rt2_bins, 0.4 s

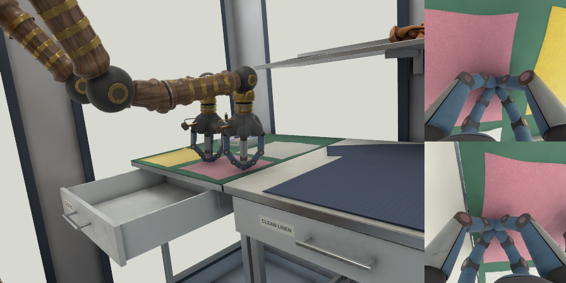R 703 -148 816, 0 14 -99, 71 70 10, 3, tips 0 -13 173, 9 -1 172, 0 9 172, -9 -1 172. L 716 50 816, 0 14 -99, -71 70 10, 7, tips 0 14 175, 12 1 174, 0 -12 174, -12 0 174. Base. Camera 1 -883 1083, 61 77 -17, 77 -63 -11

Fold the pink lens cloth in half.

0 127 126 128 128 128 128 238 128 115 138 149 128 144 128 149 145 108 128 144 128 126 128 128 128 128 239 128 135 134 139 128 136 128 117 136 117 128 136 128 128 128
